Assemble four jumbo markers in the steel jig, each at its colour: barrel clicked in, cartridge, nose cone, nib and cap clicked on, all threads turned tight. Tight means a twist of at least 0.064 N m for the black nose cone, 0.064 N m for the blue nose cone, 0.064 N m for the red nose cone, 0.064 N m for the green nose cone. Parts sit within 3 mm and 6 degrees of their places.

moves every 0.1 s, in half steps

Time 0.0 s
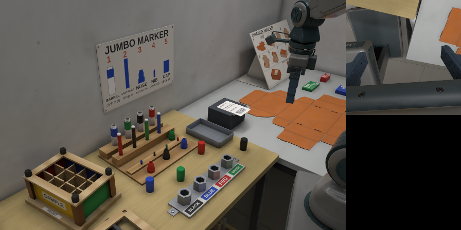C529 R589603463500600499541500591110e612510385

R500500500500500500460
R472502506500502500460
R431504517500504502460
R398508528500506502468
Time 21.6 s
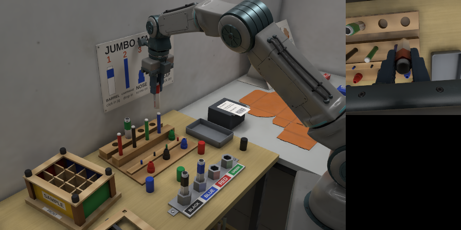C529 R486617500492599507567500575020e540543428

R565456415
R571480410
R573494408
R573510408
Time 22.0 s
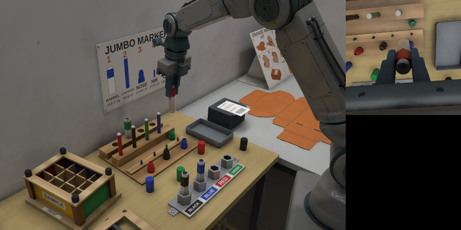C529 R499613484492599507567500575020e553526413

R573518408
R571526408
R571532410500500498500
R569540412
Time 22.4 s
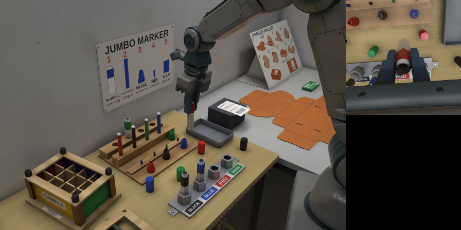C529 R515619463493599507566500575020e567516402

R567546414
R566552417
R562558421
R551564434
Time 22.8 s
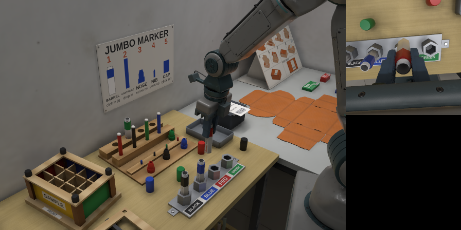C529 R528631446493600507566500575020e577512397

R538562451
R520542474
R507516491
hold
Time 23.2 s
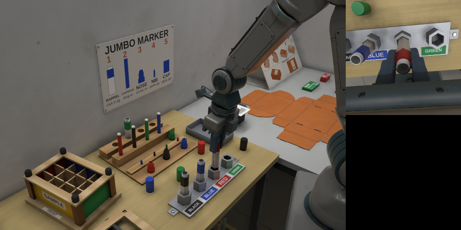C529 R532638441493600507566499575020e576513397

R500498500
hold
R498502498
R498506498498500502500
R500512498
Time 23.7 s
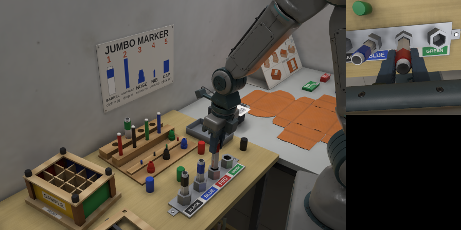C529 R532638441492600506566501575020e576513397

R502518500
R500526500
R498536500
R500542500
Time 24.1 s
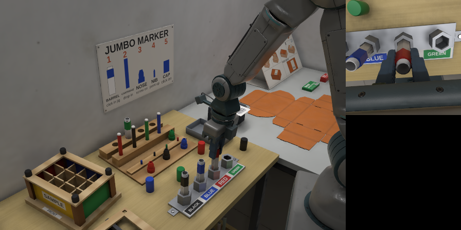C529 R532644441493600506566500575020e572514399

R500544500
R500534500
hold
hold
R500506500
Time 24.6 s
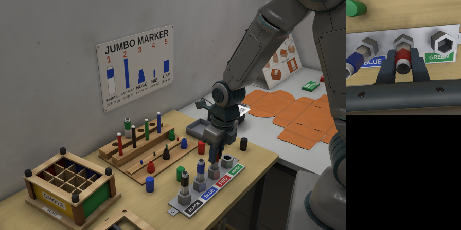C529 R532647441492599506566501575020e568516401

R500498500
hold
R502496500
hold
hold
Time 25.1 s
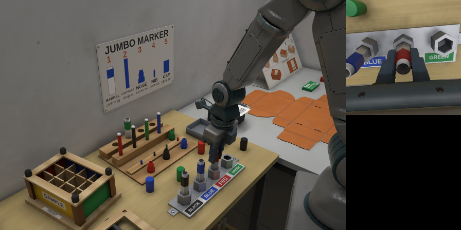C529 R532647441492599506566501575020e569516401

R500496500500500498516
hold
hold
hold
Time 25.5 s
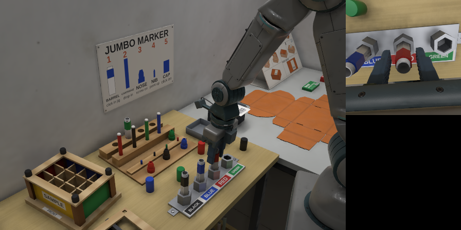C529 R532647441493600506566500575036e569515400

R500482500
R500446500
R496414502
R485400509
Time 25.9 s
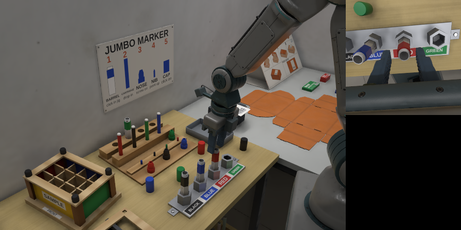C529 R532637441493600506566500575036e577512397

R458416527
R427450546500500500500
R404482558
R397498562e399536522
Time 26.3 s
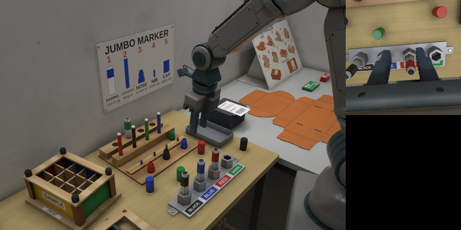C529 R516625451493600506566500575036e573513397

R397504562
R399508562
R399512564
R399516564
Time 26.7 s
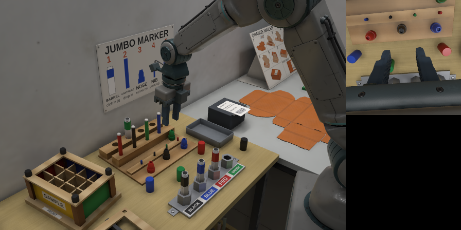C529 R496627464493600506566500575036e554523404

R399518562
R399518562
R399520562
R401522564
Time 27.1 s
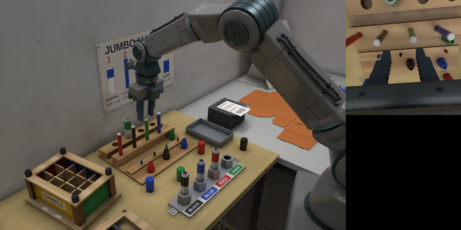C529 R475631477493600506566500575036e538538414

R406526558
R418528553
R441524537
R471512518
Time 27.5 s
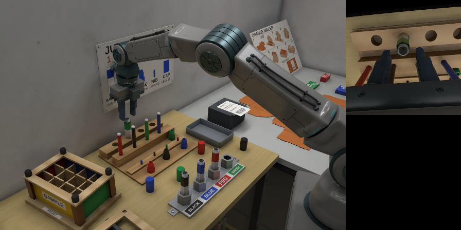C529 R461635486494600506566500575036e527556424

hold
hold
R500500500
R498512500
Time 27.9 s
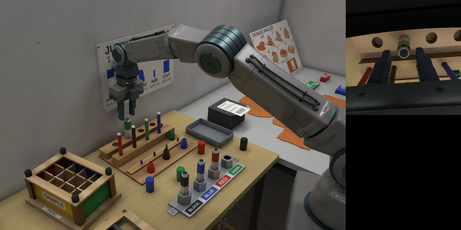C529 R460636486493600506566500575036e527557425

R500530500
R500548500
R502552502
R500542502
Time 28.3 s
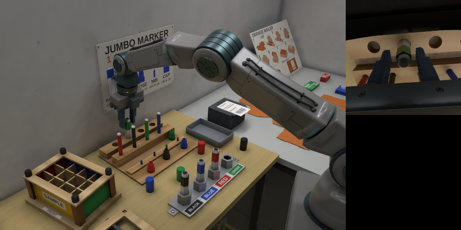C529 R460645486493600506566500575036e526560425

R500524500502500500500
R500510500
hold
hold
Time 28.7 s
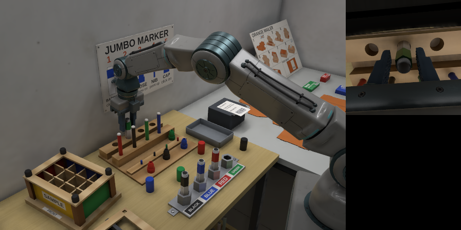C529 R460647486493600507566500575036e525561425

R500500500500500500464
hold
hold
hold
R500494500
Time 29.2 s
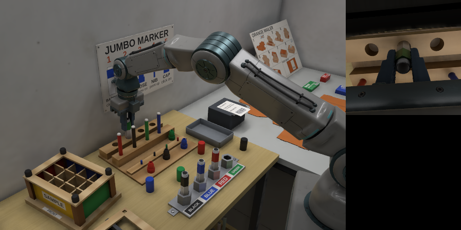C529 R460647486493600507566500575020e525561425

R500466500
R502430500
R504402500
R508392497
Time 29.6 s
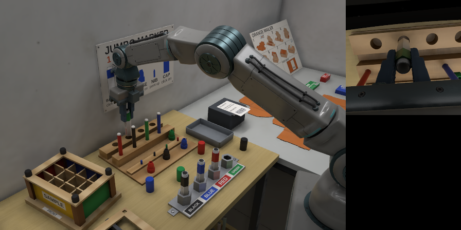C529 R460635486493599507566500575020e527556424

R527398490e528446478
R553410480e539426465
R578434470e555412456
R596456466e564410453
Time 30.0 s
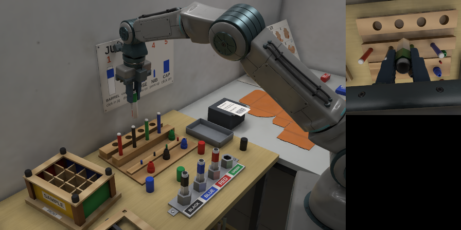C529 R469617483492599507566500575020e536542418

R603480464
R605492462
R605504460
R607512461
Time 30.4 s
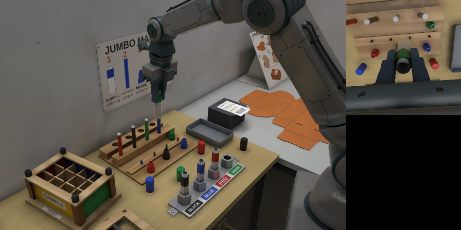C529 R491615475492599507566500575020e550526409

R605518462
R603522462
R603528462
R603532462
